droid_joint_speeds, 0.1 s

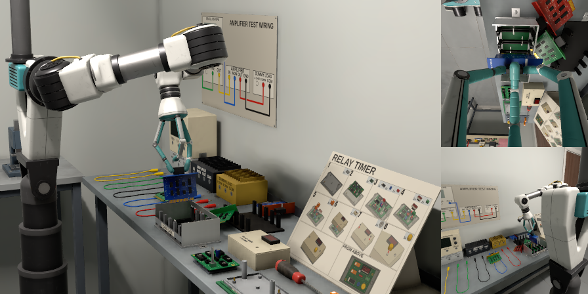R joints 110 35 -111 117 -83 95 -71, 376 -160 189, -2 -35 -94, 86 -48 16, 40, tips 0 -24 201, 20 13 200, 27 -15 165. Torso joints 422. Base. Camera -434 -2036 676, 44 87 -21, 89 -45 0

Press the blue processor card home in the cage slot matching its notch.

[0.00, 0.00, 0.00, -0.01, 0.00, 0.01, -0.01, 0.86, 0.000, 0.000, 0.000, 0.000, 0.000, 0.000, 0.000, 0.000, 0.000, 0.000, 0.000, 0.000, 0.00]
